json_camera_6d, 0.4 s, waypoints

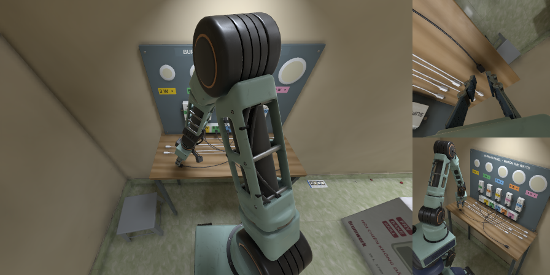R -139 122 743, -33 51 79, -46 64 -61, 30. Base. Camera 683, 0 -69 -72
{"arm": {"position": [-0.139, 0.122, 0.743], "rotation": [0.824, 0.566, -0.021, -0.459, 0.644, -0.612], "gripper": 0.030}, "base": [0.000, 0.000, 0.000]}

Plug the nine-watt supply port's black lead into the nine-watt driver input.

{"arm": {"position": [-0.136, 0.149, 0.765], "rotation": [0.852, 0.522, 0.026, -0.390, 0.667, -0.635], "gripper": 0.031}, "base": [0.000, 0.000, 0.000]}
